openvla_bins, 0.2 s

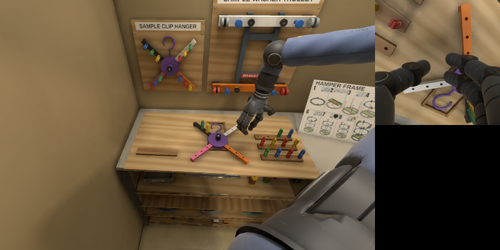R 293 16 852, -8 77 64, -87 26 -42, 21, tips 0 -22 177, 15 21 178, -15 21 178. Base. Head -32 41. Camera 1545, -1 -74 -67

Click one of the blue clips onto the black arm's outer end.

139 132 123 129 122 122 34 128 128 128 128 128 128 128 128 128 128 128 128 128 128
